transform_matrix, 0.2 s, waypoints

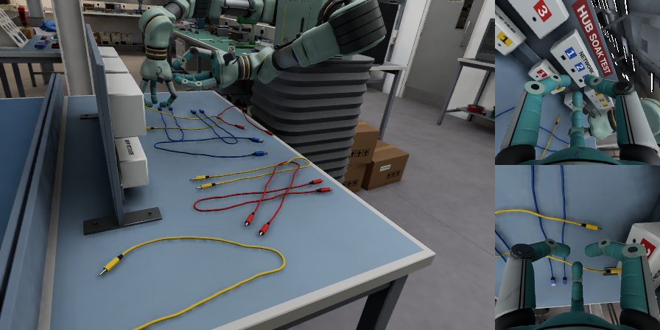R 599 18 74, 5 -6 -100, 85 -52 8, 26, tips 0 -21 132, 18 10 132, -19 10 133. L 571 218 216, 98 -14 -11, 11 -2 99, 25, tips 0 21 146, 18 -10 146, -18 -10 146. Base. Camera 766 1017 384, -41 -79 -46, -90 42 8
right matrix: 0.524 0.850 0.054 0.599 0.851 -0.521 -0.065 0.018 -0.027 0.080 -0.996 0.074; gripper: 0.026; thumb: 0.000 -0.021 0.132; index: 0.018 0.010 0.132; middle: -0.019 0.010 0.133
left matrix: 0.139 0.106 0.985 0.571 0.990 -0.015 -0.139 0.218 0.000 0.994 -0.107 0.216; gripper: 0.025; thumb: 0.000 0.021 0.146; index: 0.018 -0.010 0.146; middle: -0.018 -0.010 0.146
base: 0.000 0.000 0.000

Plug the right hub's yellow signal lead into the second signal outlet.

right matrix: 0.527 0.847 0.064 0.623 0.849 -0.524 -0.066 0.018 -0.022 0.089 -0.996 0.055; index: 0.019 0.011 0.132; middle: -0.018 0.010 0.133
left matrix: 0.138 0.105 0.985 0.570 0.990 -0.014 -0.138 0.220 -0.001 0.994 -0.106 0.216; thumb: 0.000 0.020 0.146; middle: -0.017 -0.011 0.146
